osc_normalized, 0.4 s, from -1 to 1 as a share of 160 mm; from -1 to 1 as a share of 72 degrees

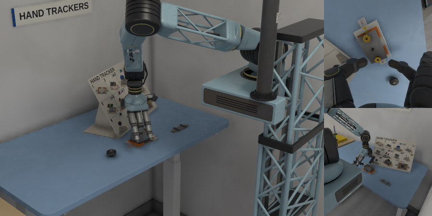R 552 184 917, 0 0 -100, -86 51 0, 54, tips 0 -40 163, 30 122 160, 0 38 165, -30 124 157. Base. Camera -758 1565 1791, 60 -71 -38, -77 -64 0

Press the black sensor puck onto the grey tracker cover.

[-0.001, 0.225, 0.059, 0.030, -0.132, 0.275, 0.29, 0.000, 0.000, 0.000, 0.000, 0.008, 0.002, 0.000, 0.000, 0.000, 0.000, 0.000, 0.000, 0.000, 0.000, 0.000]
